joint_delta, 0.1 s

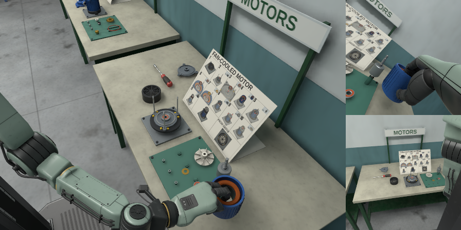R joints 57 17 72 69 -53 -77, 590 -419 131, 58 -6 -81, 81 -8 58, 29, tips 20 34 148, 29 81 150, 9 83 149, -13 52 68. Torso joints 780. Base. Camera 343 -642 835, 31 62 -72, 89 -45 0

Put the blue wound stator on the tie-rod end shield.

R498479567488489542485t505537485i499484495m499486494r500500500 B500500500
